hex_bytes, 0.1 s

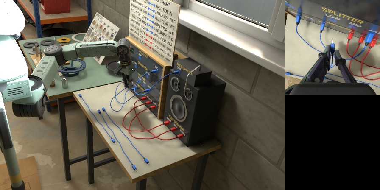R -23 815 1433, 14 98 17, 74 1 -67, 11. Base. Camera 954, 4 52 85, 100 -7 0

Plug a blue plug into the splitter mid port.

82E85E7DC7CA7F48DEFFD800800800
